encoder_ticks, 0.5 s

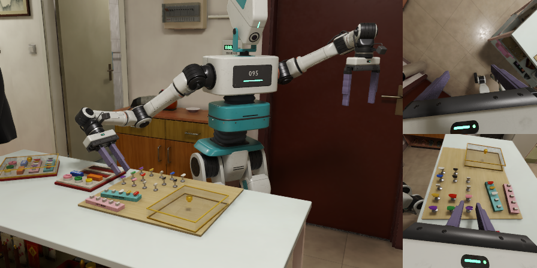R joints -39 38 75 82 95 -99 -82, 202 -614 64, 61 37 -70, 51 -86 0, 36. L joints 124 34 -111 75 -63 97 -143, 521 235 313, 0 0 -100, 0 -100 0, 128. Torso joints 358. Base. Camera 1497 -923 538, -87 43 -25, 44 90 0
1605,2475,2901,2978,3123,927,1115,36,3462,2439,786,2905,1330,3149,425,128,358,0,0,2048

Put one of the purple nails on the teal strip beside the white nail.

1646,2460,2905,2879,3176,906,1032,36,3462,2439,786,2905,1329,3149,425,128,358,0,0,2048
